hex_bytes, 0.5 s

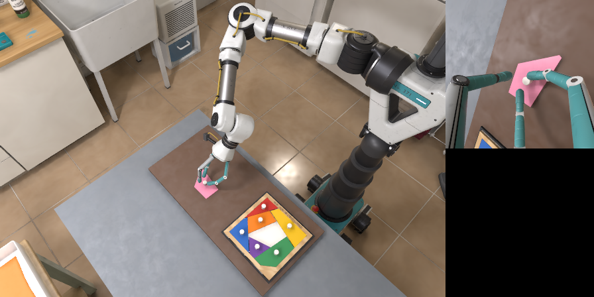R -75 1164 579, -45 85 -27, 73 53 43, 29, tips 0 -21 200, 18 10 200, -18 11 200. Base. Camera 1233, 0 85 53, 100 0 0

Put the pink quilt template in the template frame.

7FF89F8FD7FE80C81CD5A800800800800800800800800800800800800
